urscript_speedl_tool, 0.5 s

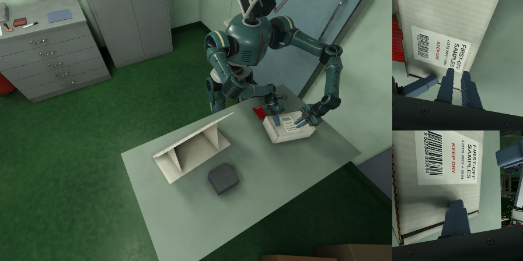R 486 898 648, 37 72 -59, 38 -69 -61, 0. L 573 852 611, -28 96 5, 21 12 -97, 14. Base. Camera 988, 1 83 55, 100 -1 0

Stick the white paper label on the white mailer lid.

speedl(in_tool([0.000, 0.000, 0.000, 0.00, 0.00, 0.00]), a=5) # right
rq_move(254) # right
speedl(in_tool([0.001, -0.007, 0.008, -0.13, 0.00, 0.03]), a=5) # left
rq_move(236) # left
set_base([0.000, 0.000, 0.000])
